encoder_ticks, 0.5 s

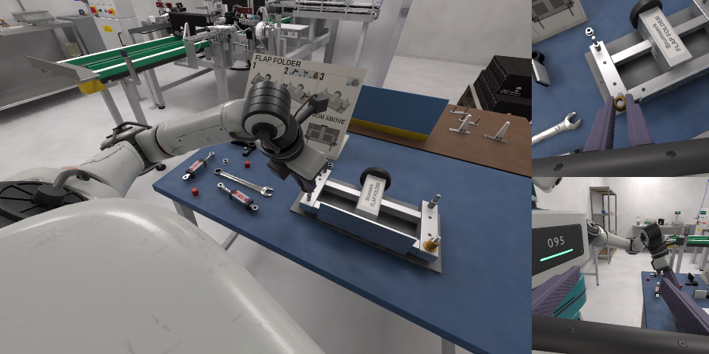R joints 44 34 -18 104 -47 89 -40, 349 -67 316, -40 91 -11, 91 39 -14, 128. L joints 45 60 -35 134 -123 98 55, 453 270 119, 50 0 -87, 1 -100 0, 17. Torso joints 356. Base. Camera 127 61 481, 50 54 -67, 73 -68 0
2551,2432,1838,3229,1517,3060,1592,128,2555,2728,1649,3572,646,3166,2674,17,356,0,0,2048

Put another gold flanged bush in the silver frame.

2551,2432,1838,3229,1517,3059,1592,128,2565,2707,1635,3532,629,3157,2651,0,356,0,0,2048
